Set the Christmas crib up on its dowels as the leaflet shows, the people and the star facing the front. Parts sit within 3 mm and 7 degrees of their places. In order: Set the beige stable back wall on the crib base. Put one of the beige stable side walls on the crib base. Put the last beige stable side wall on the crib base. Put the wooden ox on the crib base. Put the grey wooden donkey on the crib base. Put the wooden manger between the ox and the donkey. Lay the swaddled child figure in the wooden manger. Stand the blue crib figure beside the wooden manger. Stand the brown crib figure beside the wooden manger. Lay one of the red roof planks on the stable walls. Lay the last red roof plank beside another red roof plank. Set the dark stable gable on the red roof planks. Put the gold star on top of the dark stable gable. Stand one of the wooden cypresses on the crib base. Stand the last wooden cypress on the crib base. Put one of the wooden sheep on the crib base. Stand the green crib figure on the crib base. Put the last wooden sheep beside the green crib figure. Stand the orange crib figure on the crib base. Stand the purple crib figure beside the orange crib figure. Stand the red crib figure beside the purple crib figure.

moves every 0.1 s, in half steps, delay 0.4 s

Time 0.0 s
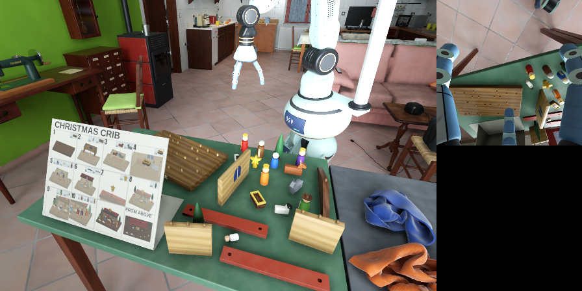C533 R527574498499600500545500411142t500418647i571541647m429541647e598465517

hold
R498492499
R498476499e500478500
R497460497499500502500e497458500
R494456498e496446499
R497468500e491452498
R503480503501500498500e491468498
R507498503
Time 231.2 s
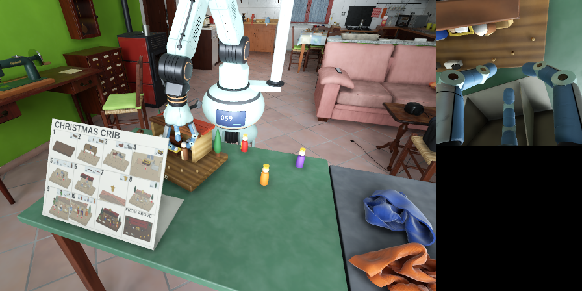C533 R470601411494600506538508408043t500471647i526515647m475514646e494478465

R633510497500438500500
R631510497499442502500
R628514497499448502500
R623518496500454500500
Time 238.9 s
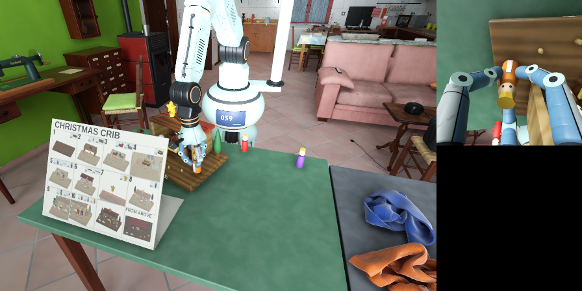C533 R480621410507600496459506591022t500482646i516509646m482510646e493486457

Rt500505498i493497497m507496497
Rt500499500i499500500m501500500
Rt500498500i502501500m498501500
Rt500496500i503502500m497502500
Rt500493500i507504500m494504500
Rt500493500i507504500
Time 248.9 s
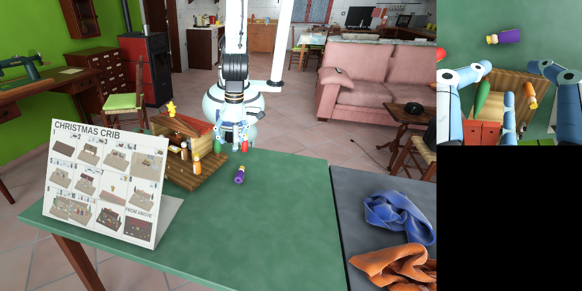C533 R514604415500600495426497433058t500463647i532518647m468518646e514471468

R503534503500488500500
hold
hold
hold
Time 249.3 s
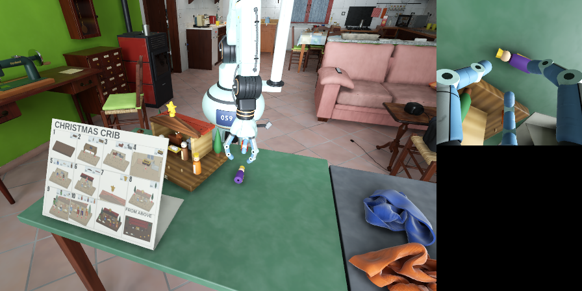C533 R522620418498600492471492405058t500463647i532518647m468518646e520479459

hold
R500516503500502500500
R502532504497506500500
R503540503
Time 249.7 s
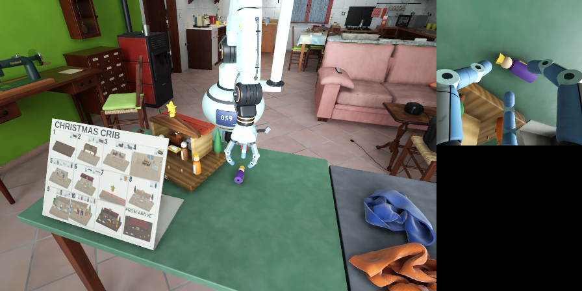C533 R522624419498600492476492403058t500463647i532518647m468518646e520482456

R502540501
R500534500
R500526500
R500514500
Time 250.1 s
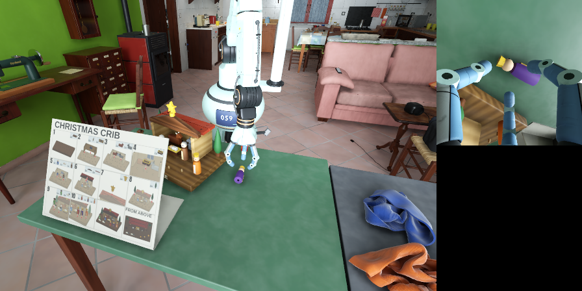C533 R522628419498600491474491404058t500463647i532518647m468518646e520484454

hold
hold
Rt500506500i496498500m504498500
hold
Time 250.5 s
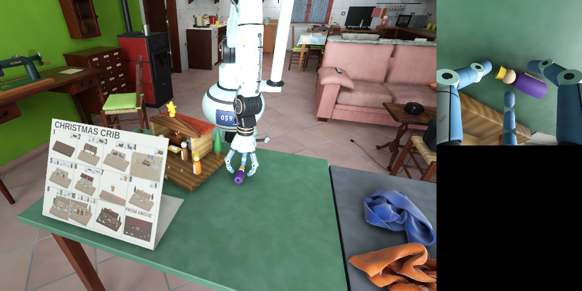C533 R522635419498600491474491404058t500463647i532518647m468518646e521490450

Rt500506500i496498500m504498500
Rt500506500i496497500m504498500
Rt500506500i496497500m504498500
Rt500506500i496497500m504498500
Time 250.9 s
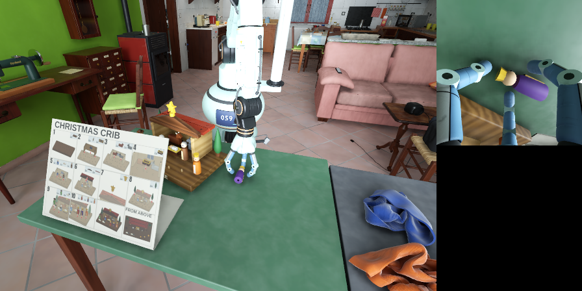C533 R522636419498600491474491404056t500464647i531518647m468518646e521490449

Rt500506500i496498500m504498500
Rt500506500i496498500m504498500
Rt500506500i496498500m504498500
Rt500506500i496498500m504498500
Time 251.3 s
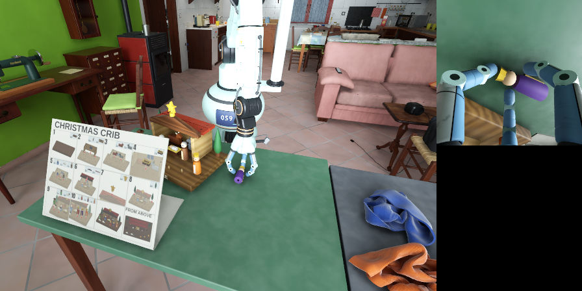C533 R522636419498600491474491404043t500473647i526515647m474515646e521490449

Rt500506500i496498500m504498500
Rt500506499i496498500m504498500
Rt500506499i496498500m504497500
Rt500506500i495497500m504497500
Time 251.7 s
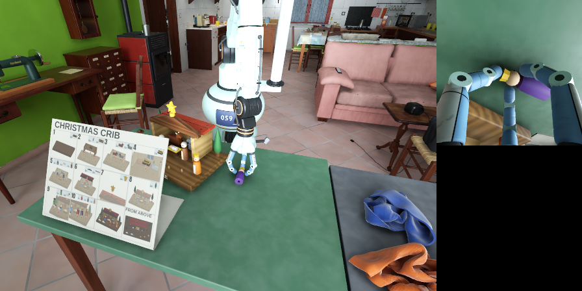C533 R522636419498600491474491404031t500480647i522512647m478513646e521490449

Ri495497500m504497500
Rt500505500i499500500m501500500
Rt500505500m499501500
Rt500503498i494497497m505497497
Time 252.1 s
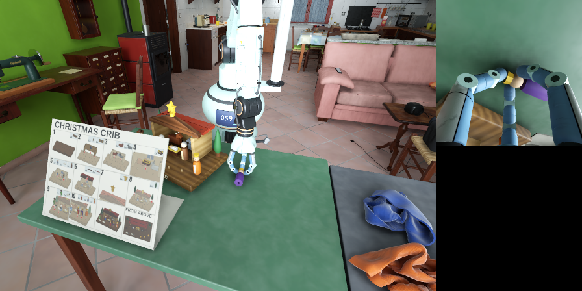C533 R522636419498600491474491404020t500487646i518510647m482511647e521490449

Rt500504497i490494495m511494495
Rt500505496i489494494m512493494
Ri490495495m511495495
Ri489496495
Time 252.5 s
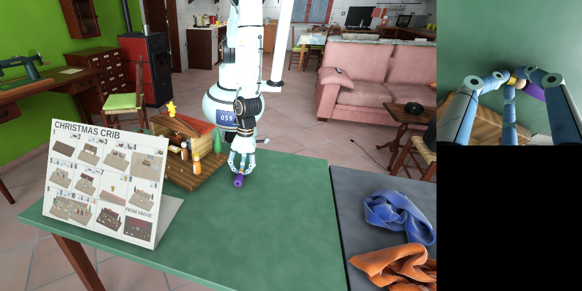C533 R522636419498600491474491404014t500493647i516509647m483510647e521490449

hold
Rm511495495
Rt500506497m512495495
R500498500i488496495
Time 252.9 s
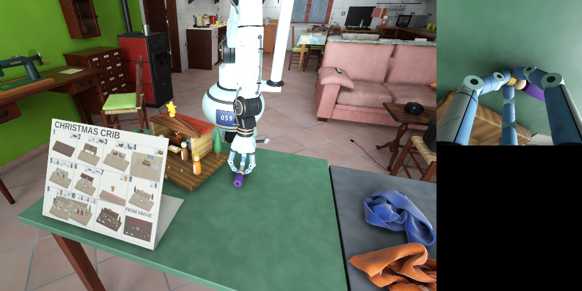C533 R522636419498600491474491404010t500494646i514507646m485507646e521490449

R500482500
R500466500502498501500m512495494
R503462503506486515500
R505464504510472529500
R506466499516464538500
R506470499520460542500
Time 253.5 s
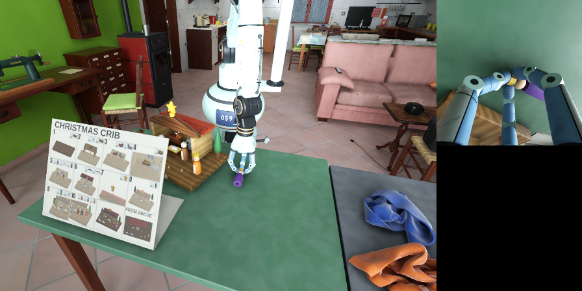C533 R522634419498600491474490404010t500494646i514507646m485507646e521489450

R507474501523456544500
R507476501527458542500
R507478501530460542500i488497494m513496494
R506480502534462540500
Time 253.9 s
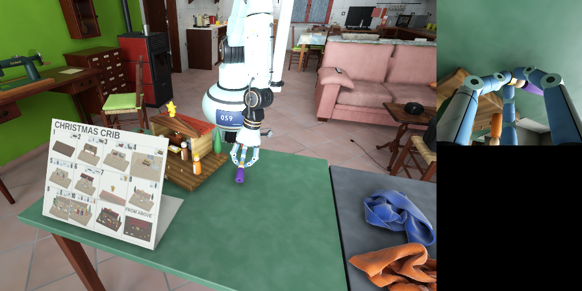C533 R523626420481598496492494400009t500494645i513507646m485507646e527485455

R506480502537464540500
R506482502540466540500
R506482502543468539500
R506482502545472536500
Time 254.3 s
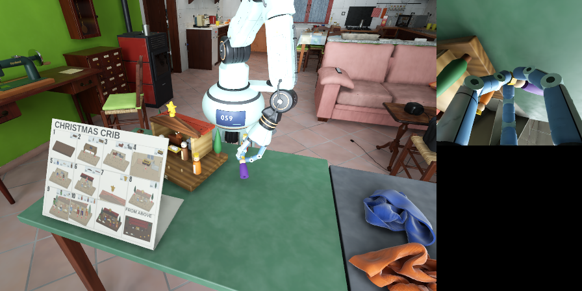C533 R523621420451587504522517404009t500494645i513507646m485507646e538489454

R504480501550474537500
R503480500550476537500
R503484500551480536500
R502486501552484537500
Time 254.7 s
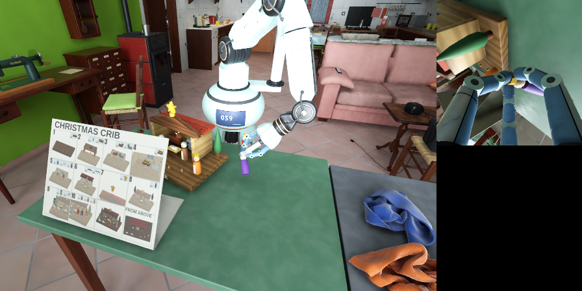C533 R524616421427567511535551422009t500495645i513508646m485508646e549498451

R502502501554488535500t499504498i487496494
R502524501555490534500
R502538501544494528500
R500540500526498518500t499504498
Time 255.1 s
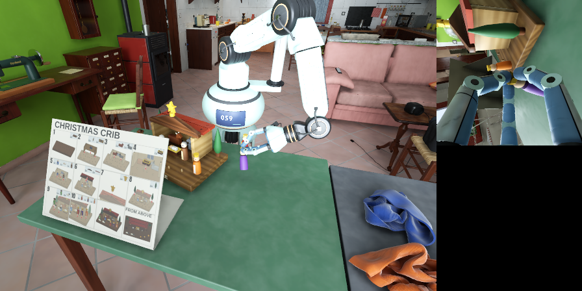C533 R524611421410540517529584454009t500495645i513508646m485508646e557511447

R499530502514500508500t499504498
Rt499504498
R499504502500498500500t499504498
Rt499504498
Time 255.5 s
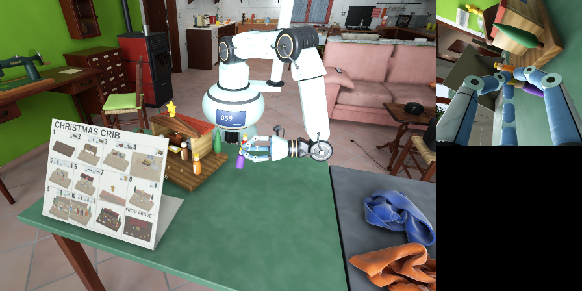C533 R525614421403511520509599490009t500495645i513508646m485508646e562531444

Rt499504498
R500502500498500496500t499504498
R501504498498500490500t499503498
R501506498496500486500t499503498
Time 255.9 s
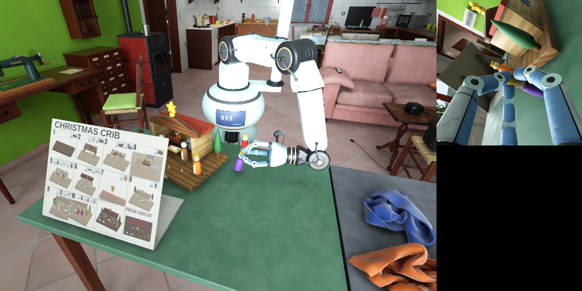C533 R524617422402505520505600496009t500494645i513508646m485508646e562538443

R500506500495500483500t499503498
R500506500497500488500t499504498m514496493
R500508500t499503498
R500510500t499503498
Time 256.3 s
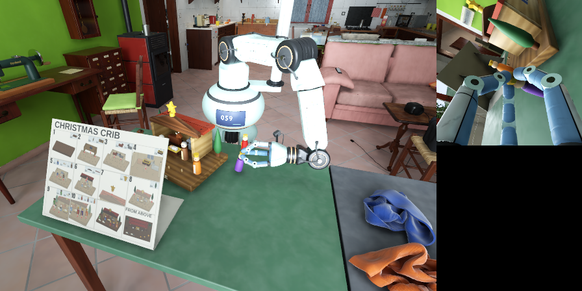C533 R525618421402509519508600495009t500494646i513508646m485507646e562536443

R500508500t499503498m513496494
R500508500t499504498i487497494m514496493
Rt499505498i488498495
R500506500t499506497i489498495
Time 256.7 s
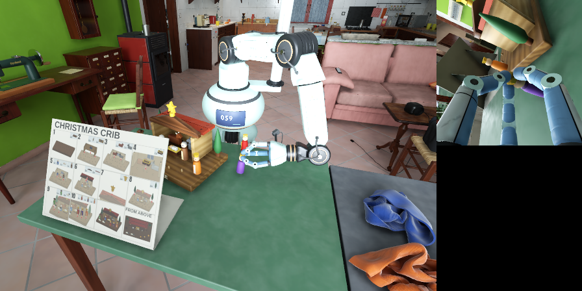C533 R525620421403517519516598493009t500494645i513508646m485507646e562533443

Rt499507497m513498494
hold
hold
Rt499505497i493499497m509499496
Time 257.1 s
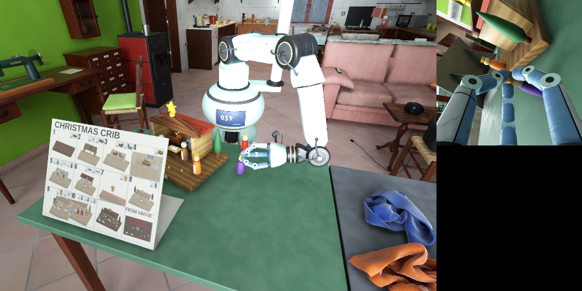C533 R525621421403517519516598493009t500491646i512506646m486506645e562534443

Rt500502499i498500499m503500499
Rt500499500i501501500m499501500
Rt500497500i503502500m497502500
Rt500494499i505503500m495503500
Rt500478499i516510501m483512501
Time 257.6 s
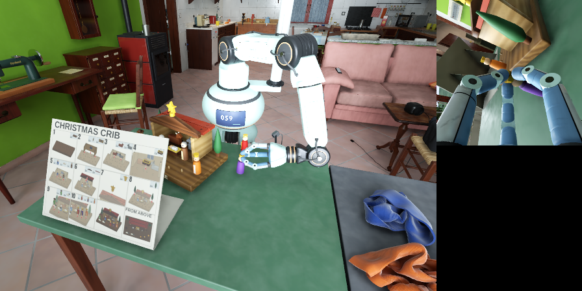C533 R525621421403517519516598493010t500490647i513506646m486505645e562534443

Rt500474499i518512501m481513501
Rt500482500i513509501m487510501
Rm496504500
Rm500501500
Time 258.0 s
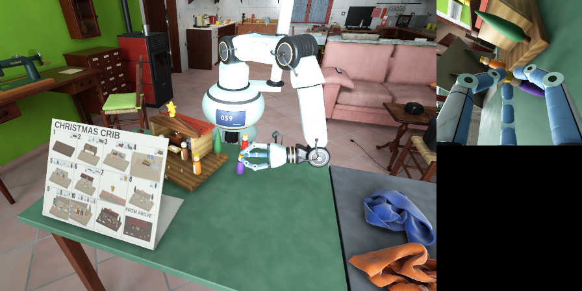C533 R525621421403517519516598493019t500485647i516508646m482507645e562534443

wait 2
R521494496t500506500i495497500m504498500
R542488493500500497500
R552482490500500487500t500506500m504498500
R549476490504498475500t500504500i497498500m504498500
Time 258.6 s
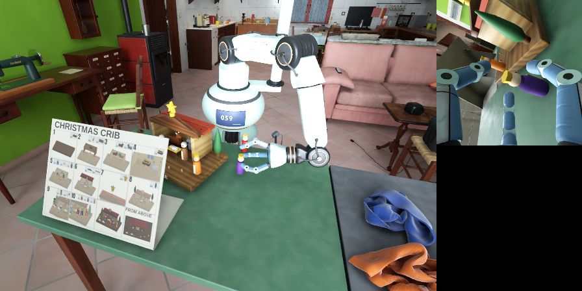C533 R525621421403517519516598493058t500462647i531518647m468518646e562534443

R532468492506494461500i498499500m504498500
R510464498508492452500t500504499i495497498m504498499
R492464501507490449500t500501500i499500500m502499500
R482468503507488447500
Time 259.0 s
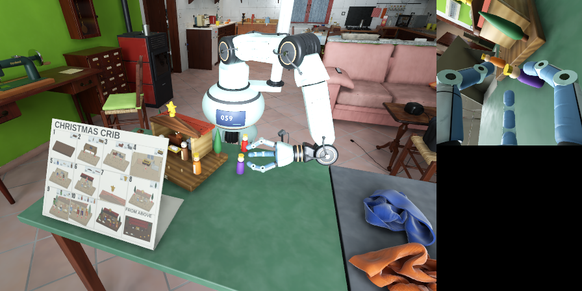C533 R532619420404521519520598493048t500468647i527515647m471517646e565533445

R478474505506486448500
R475478506504484450500
R471482507503484448500
R469484506500482449500
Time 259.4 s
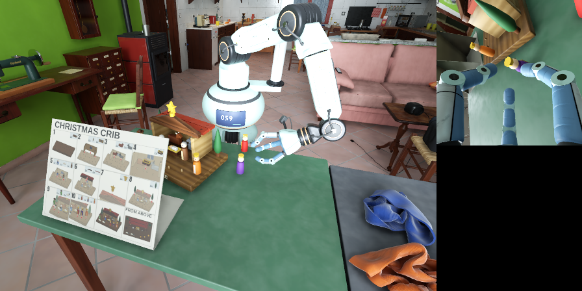C533 R535613419415550515551586500040t500472646i524513646m475515646e560510450

R468488505499480450500
R465494505499480450500
R463504504498480452500
R468514502496480453500
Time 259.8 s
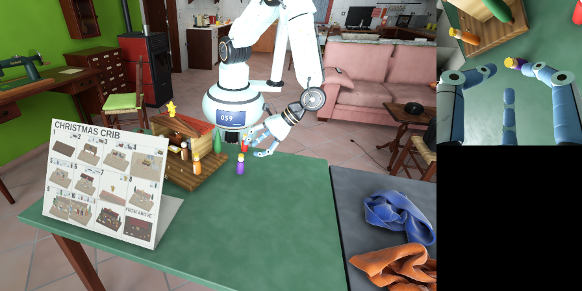C533 R531609420438578508578561511041t500471647i525514647m475514646e546488457

R477528500494482462500
R487536500494486472500
R496526499497492485500
hold
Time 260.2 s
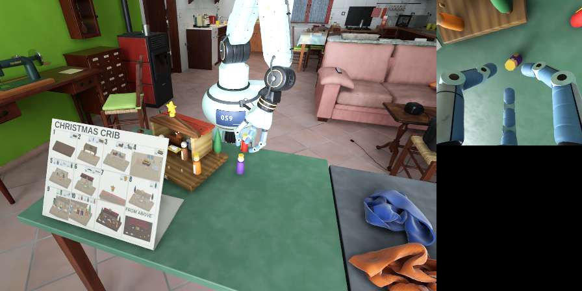C533 R524608421470595500593529524041t500471647i525514647m475514646e530475465

hold
hold
R502520501500502500500
R500540500500504500500
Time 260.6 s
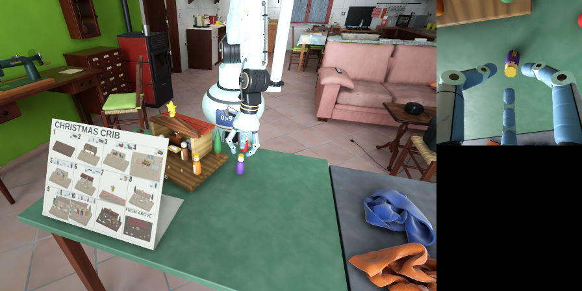C533 R521614421491599494594510532041t500471647i525514647m475514646e522475464

R500552500
R500552500
R500546500
R500536500
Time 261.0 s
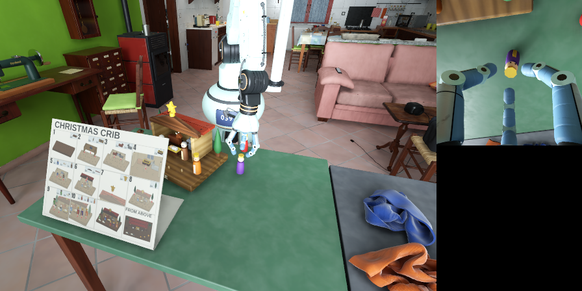C533 R521616421491599494594510532041t500471647i525514647m475514646e522476462

R499518502
hold
R500500500
Rt500505500i496497500m504498500
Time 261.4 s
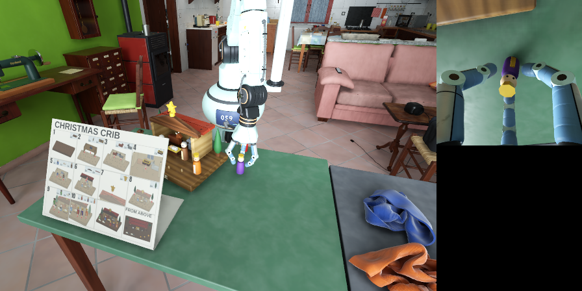C533 R521627421491599494595510531041t500471647i525514647m475514646e522484455

hold
Rt500505500i495497500m504498500
Rt500505500i495497500m504498500
Rt500505500i495498500m504498500
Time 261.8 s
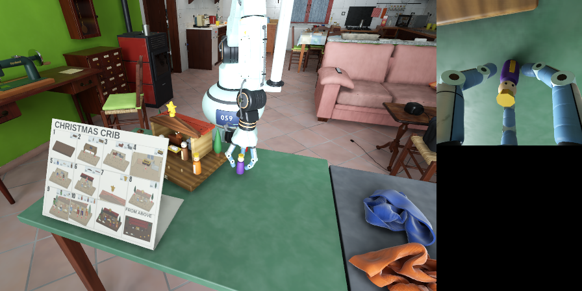C533 R521629421491599494595510531041t500472647i525514647m475514646e522485453

Rt500505500i495497500m504498500
Rt500505500i495497500m504498500
Rt500501499i498499499m501499500
Rt500505497i493496496m506496497
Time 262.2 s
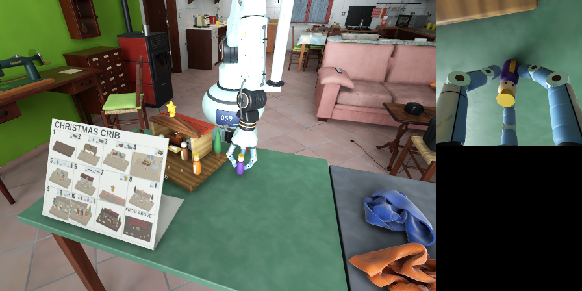C533 R521629421491599494595510531028t500479647i519511647m480512646e522485453

Rt500509495i488493493m511493494
Rt500511495i486492492m514492493
Ri487492493
hold
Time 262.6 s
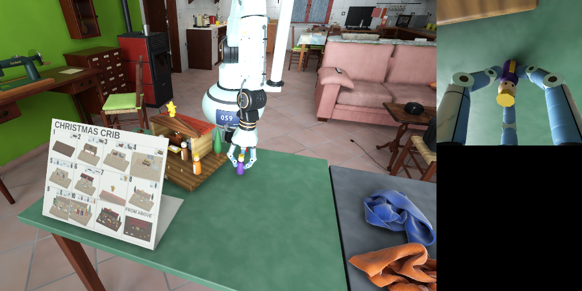C533 R521629421491599494594510531024t500481647i517510647m482511647e522485453

hold
R500480500500504500500
R497458500498514499500
R484440500495544496500
R470430499495574493500
R458436497495592491500
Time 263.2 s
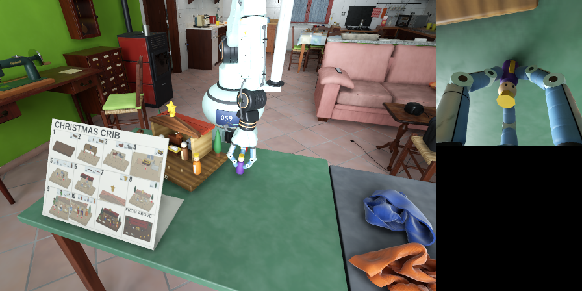C533 R521629421491599494595510531021t500482646i516509646m483510646e522485453

R450448496495600491500
R448456494493604492500
R448462494496604492500
R447468496496606492500
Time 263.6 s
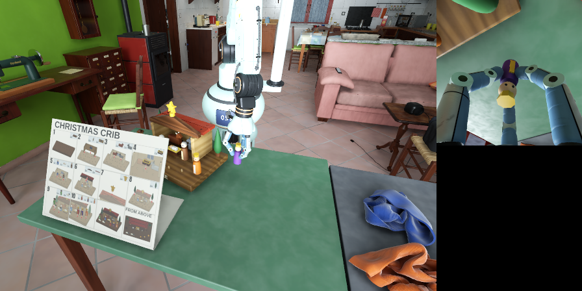C533 R517616421493600494599507492021t500482646i516509646m483510646e519477461

R447472493496604492500
R448474494496606492500
R449476493499606492500
R449478493501604493500
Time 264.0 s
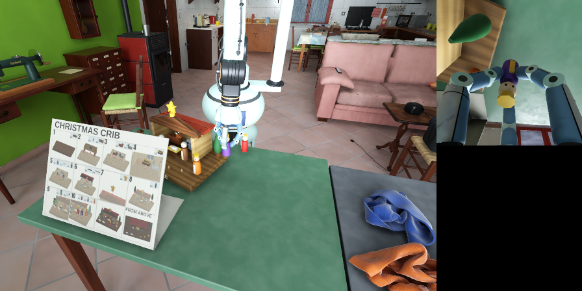C533 R506606420496600495565499424021t500482646i516509646m483510646e513471468

R449482493501602493500
R448484492499602494500
R447484493501604493500
R445488492501604493500
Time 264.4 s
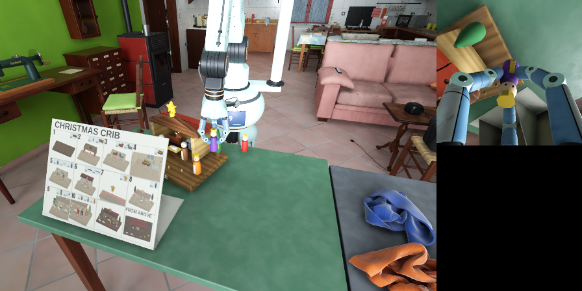C533 R495601418499600496491496401021t500482646i516509646m483510646e507469472

R445492489502606494500
R443502488503604493500
R443512485503604493500
R447532483505606494500
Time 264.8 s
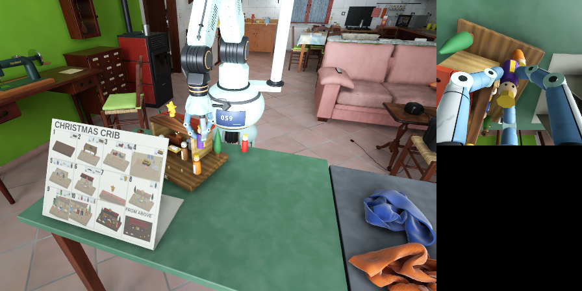C533 R483597417502600496424499435021t500482646i516509646m483510646e502469473

R457550483505604494500
R472566487505596494500
R483574492505588497500
R493566497504560498500
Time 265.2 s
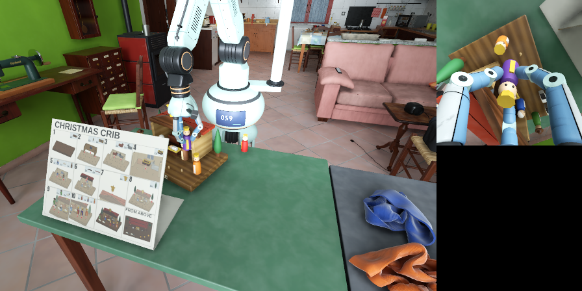C533 R471599414505600496400505508021t500482646i516509646m483510646e495472471

R498548499501528498500
R500526500500510500500
hold
hold
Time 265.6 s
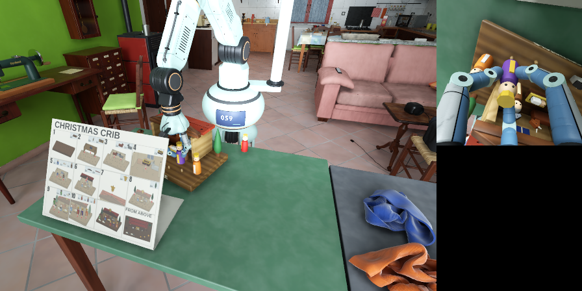C533 R465613411507600497428507569021t500482646i516509646m483510646e488482462

hold
R500502503
R502504504498498499500
R502506501
R500506500
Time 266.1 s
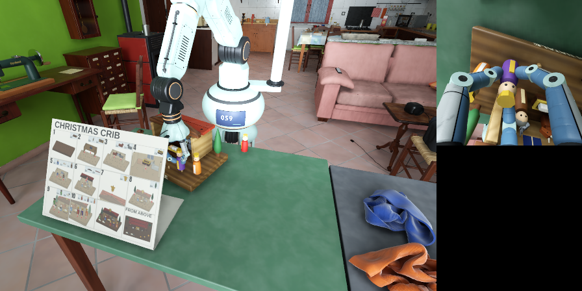C533 R465618411507600497434507574021t500482646i516509646m483510646e486486459

R500506500
R502508501
R502508501
R500508500
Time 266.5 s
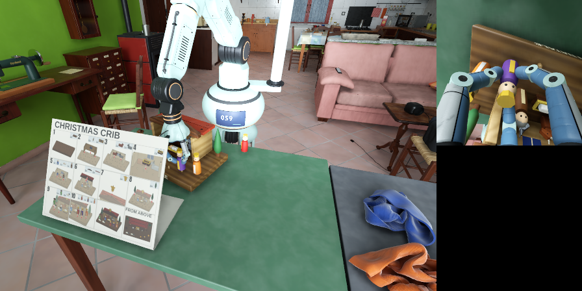C533 R466619412507600496433508574021t500482646i516509646m483510646e486486459

R500508500
R500508500
R500506500
hold
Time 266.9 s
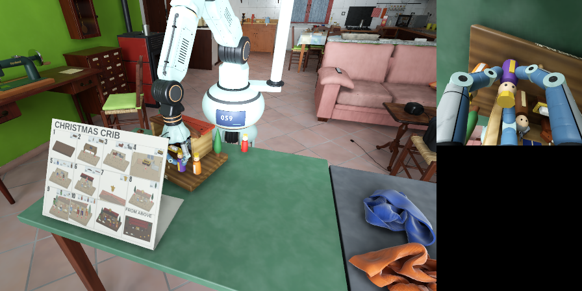C533 R466620412507600496433508574021t500482646i516509646m483510646e485487459

hold
hold
Rt500505498i494496497m507496497
Rt500501500i499500500m501500500
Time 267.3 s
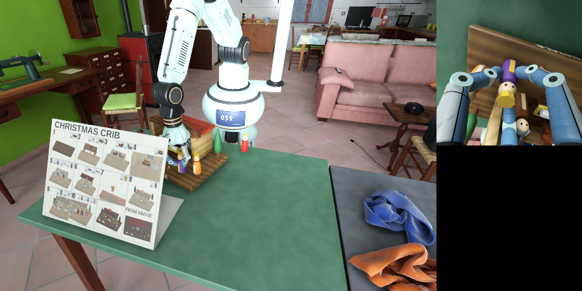C533 R466622412507600496433508574021t500482646i516509646m483510646e485488458

Rt500498500i502501500m498501500
Rt500496500i503502500m496502500
Rt500492500i507504500m493504500
Rt500492500i507504500
Rt500495500i505503500m497502500
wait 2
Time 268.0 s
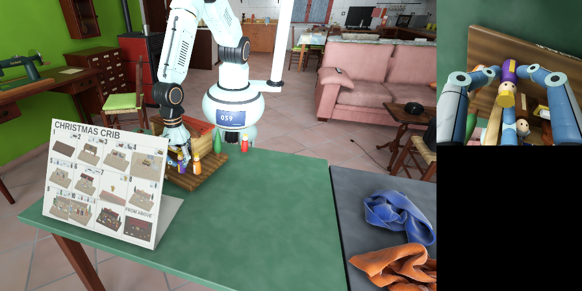C533 R466622412507600496433508574028t500478646i518511646m480512646e485488458

hold
R500476500t500499500i501501500m499500500
R500448500500498500500
R503422500499484502500
R506410499499464502500
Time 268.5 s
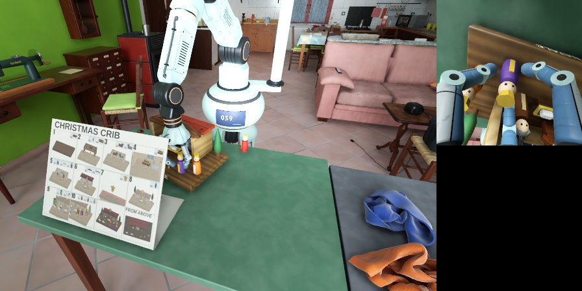C533 R466622412507600496433508574040t500472646i524514647m476514646e485488458

R519406502499434502500
R535416508499408502500
R552436516500394500500
R562460524498392499500
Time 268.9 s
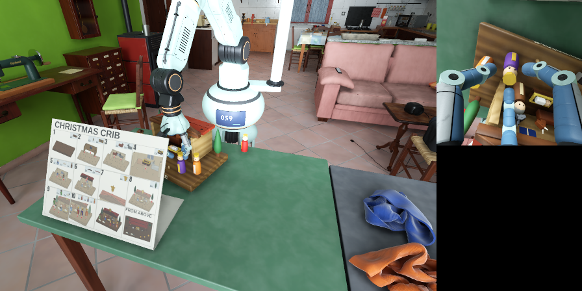C533 R466609412507600496427508568042t500471646i525515647m475514647e488482462

R563480530498394499500
R561492533500394497500
R558502533498392496500
R555506534498392493500
